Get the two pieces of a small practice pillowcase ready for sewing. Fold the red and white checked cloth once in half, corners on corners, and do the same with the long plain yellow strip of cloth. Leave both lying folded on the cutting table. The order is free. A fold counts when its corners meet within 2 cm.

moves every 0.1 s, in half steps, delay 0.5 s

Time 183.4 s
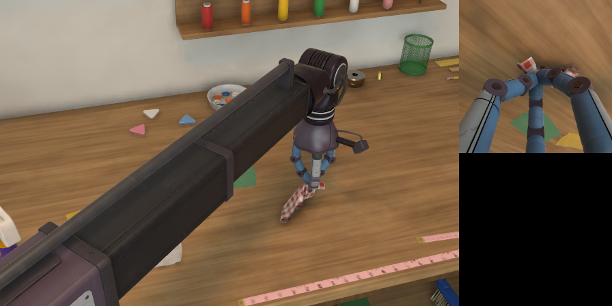C537 R543676457504600499411503455000t500496646i509504646m494504645e526614438

R536472480490500465500
R536468482490500465500
R536464482492500465500
R536462482492500465500
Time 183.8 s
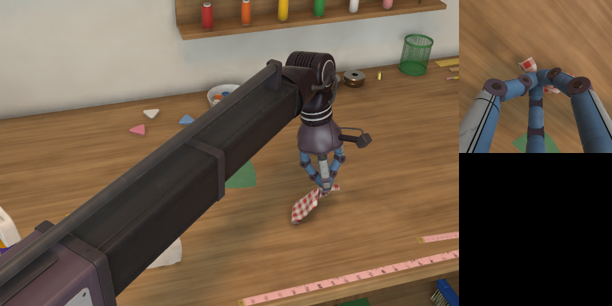C537 R550674454524597494413518455000t500496646i509504646m494504645e521614437

R530466482493500471500
R523472487495500478500t500528479
R513484492497500488500i465483468m529478469
hold
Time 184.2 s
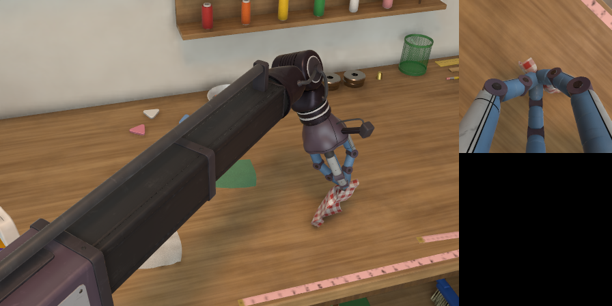C537 R557669450545589487419534453000t500496646i509504646m494504645e516614437

hold
hold
Rt500527479
Rt500525481i467485471m527479472
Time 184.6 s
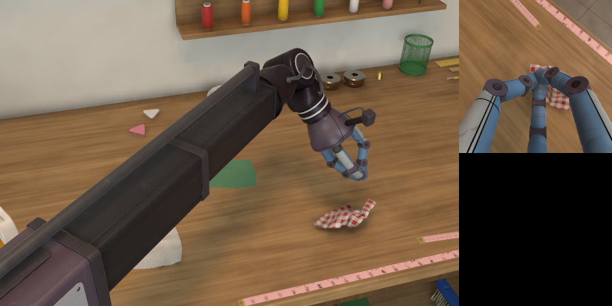C537 R563662447560578483426546451000t500497645i508501645m498507644e513614436

R500508500t500519486i473489479m521483480e498508500
R500520500t500513491i480493487m514487488e498520500
R500528500t500507495i488498493m507492494e498528500
R500522500t500501499i497503499m499497500e498522500
Rt500500499i498503499m499499500
Ri497503499m500499499
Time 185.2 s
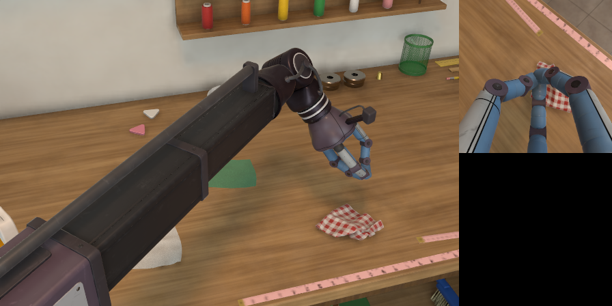C537 R564662446562577483427548450000t500497645i508501645m498507644e513614436

hold
hold
Ri497500499
R502506498502502504500t500498500i500501500m499500500
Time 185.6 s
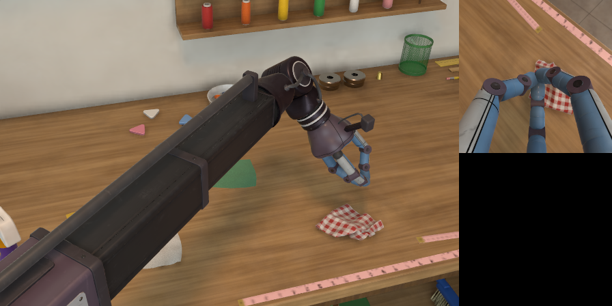C537 R564666446562577483427548450000t500495646i510503646m495506646e513618436

R504516496505504509500t500486501i510506501m489506501
R505526493508506519500t500475501i519512501m480511501
R507532491511506525500t500475501i520512501m479511501
R507532489513508529500t500485500i513507500
R507530487513508529500m493503500
R507528487511508529500t500499500m498500500
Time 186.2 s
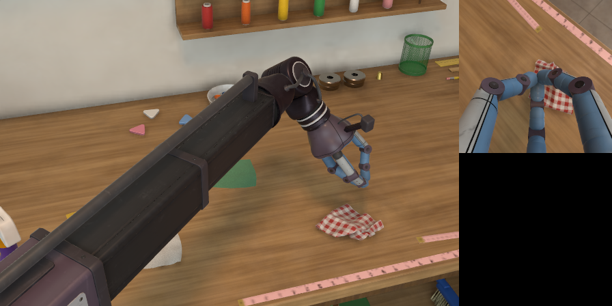C537 R564666446561577483427547451001t500494645i509505646m493507645e513619436

R507526487511508529500i500500499
R509524487511508529500i499500500
R509520487511508529500
R509518487509510529500t500501500
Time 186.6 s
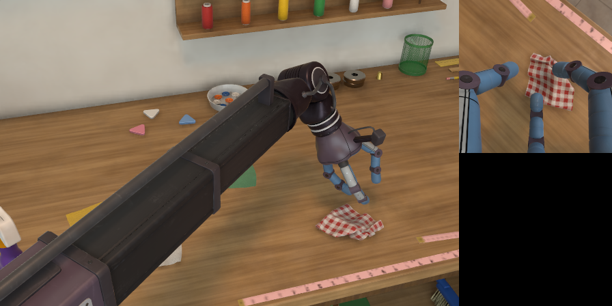C537 R565671445549586486419540457049t500467646i528517647m473517647e520619433

R509514489509510529500i499499500m501499500
R509510487509510529500
R509506489509508529500
R507504489507508525500
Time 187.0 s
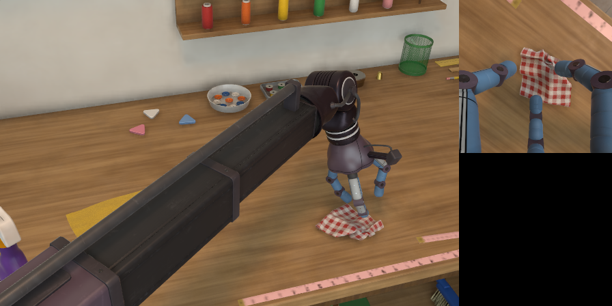C537 R565677442532594491411527464052t500466646i529517646m471518647e530619428

R505502493504506520500
hold
hold
hold
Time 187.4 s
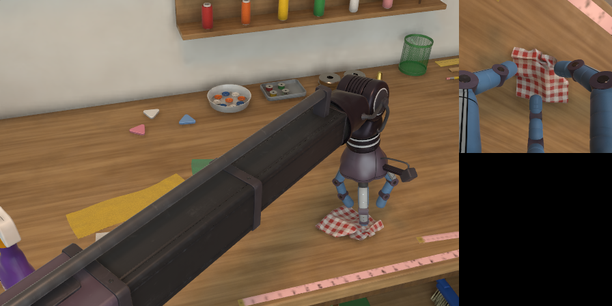C537 R566680440514599496405512471050t500467646i529517647m472517647e541619424

Rt500502500i498498500m502498500
R502500502t500508500i493496500m507496500
Rt500511500i490494500m510494500
Rt500511500i490495500m509494500
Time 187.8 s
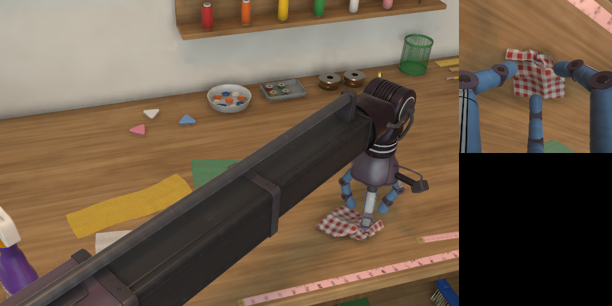C537 R567680439501600500403501475050t500467646i528517647m472517647e549619421

Rt500507498i490494496m510494496
Rt500501500i498499500m501499500
Rt500504499i494497498m506497498
Rt500500501i501501502m499501502
R500510500t500505498i494496497m507496497e502510498
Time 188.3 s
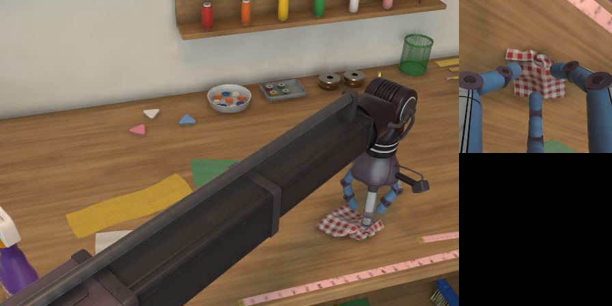C537 R567680439501600500403501475036t500474646i523513647m477513647e550619421

R500528500t500513494i484490491m516491491e502528498
R500546500t500499501i503501501m497502501e502544498
R500554500m492505504e502552498
R500550500e502550500
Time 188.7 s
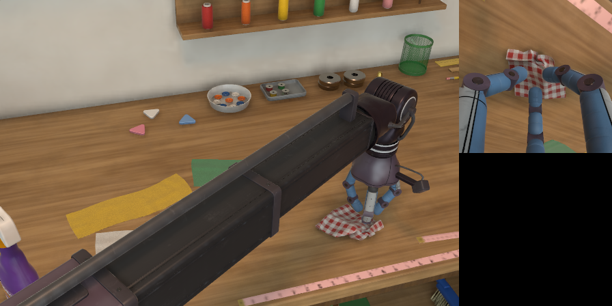C537 R567680439501600500403501475021t500481646i515509645m484509645e550619421

R500536500i504503502e502536500
R500518500
hold
R500500500500500502500
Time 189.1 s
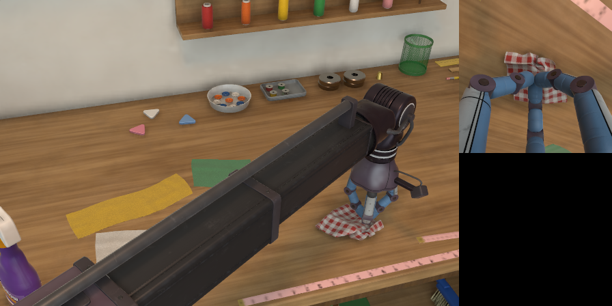C537 R567684439501600500403501475002t500489643i507503642m493504642e550623421

Rt500499501m499500501
hold
Rt500498501
R500502500
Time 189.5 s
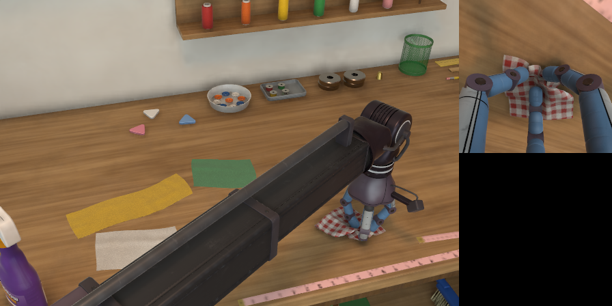C537 R567692439501600500403501475021t500482646i516509646m484509646e550630421

R500504502m499501501
R500506502
Rt500498501i501501501m498501501
hold
hold
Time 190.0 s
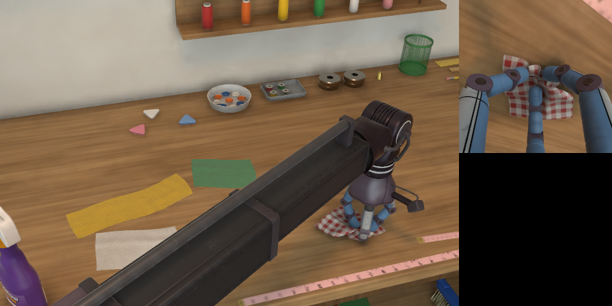C537 R567691439500600500403500475021t500482646i516509646m484509646e550630421

Ri499500501m501500501
Ri496498501m503498501
Rt500499501
Rm503498501
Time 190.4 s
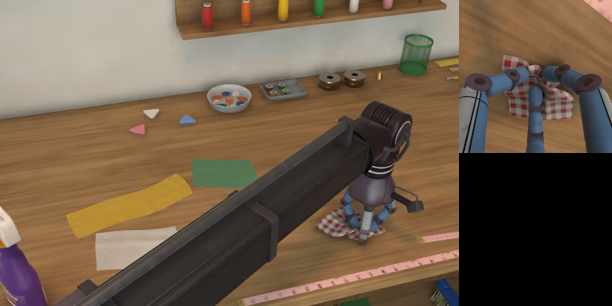C537 R567692439501600500403501475021t500482646i516509646m484509646e550631421

Ri496498501m504498501
hold
Ri496498501m503499501
Ri496498501m503499501
Rm504499501
R502504504i499500500m500501500
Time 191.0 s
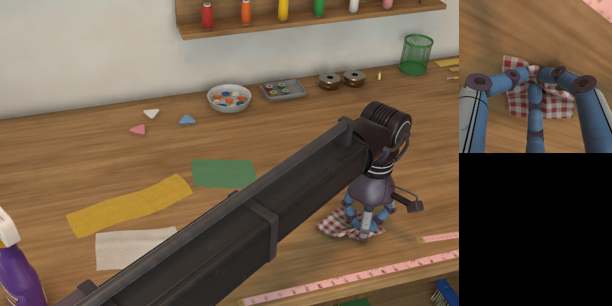C537 R567692439501600500403501475014t500482646i512507646m489506646e550631421

Rt500512495i485492491m514493491
Rt500523488i472485478m527486478
Rt500528482i465481467m534482467
Rt500522485
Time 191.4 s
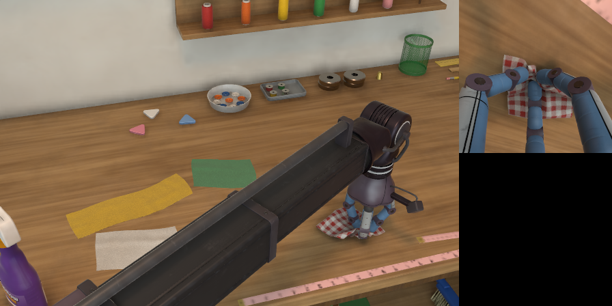C537 R567692438500600500403500475008t500481646i509504647m493503646e550631421

Rm534485469
Ri466483469
hold
hold
R500502504495500495500
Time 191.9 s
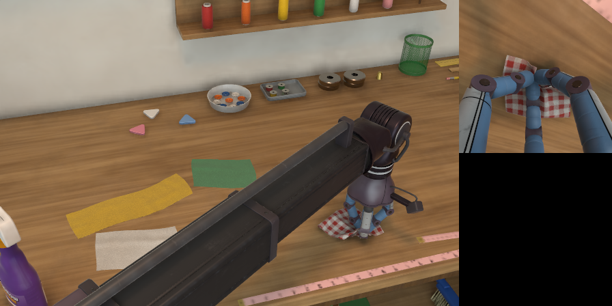C537 R567692438500600500403500475001t500489643i508502645m493500644e550631421

R500500504491500489500
R499498508484500484500
R497494508479500478500
R497490508477500477500
R495486509475500475500
R497482508475500475500
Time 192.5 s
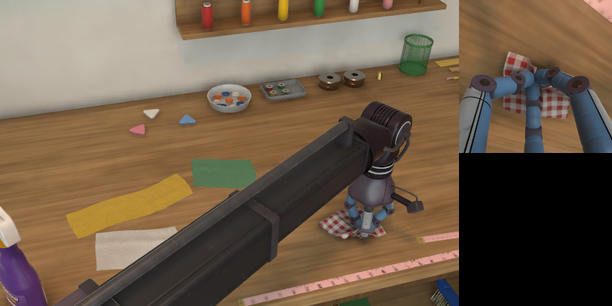C537 R567692439501600499403501475001t500490643i508501645m494499644e550631421

R495476509475500475500
R497472508475500475500
R497468508475500475500
R497466508475500475500
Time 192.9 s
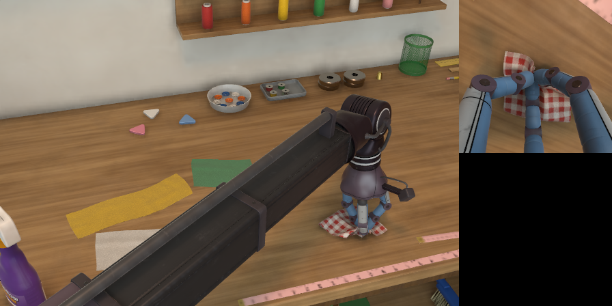C537 R567691440513598487404509475001t500490643i508501645m494499644e543631429

R495462509475500475500
R495460509475500475500
R495456509475500475500
R497452508475500475500
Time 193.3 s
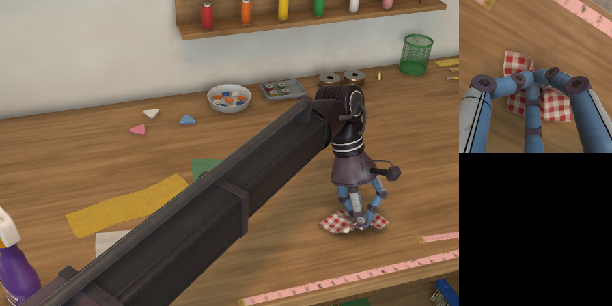C537 R567687441528592471406520472001t500490643i508501645m494499644e534630439

R497448508475500473500
R497446508475500475500
R497444506475500475500
R497442506475500475500
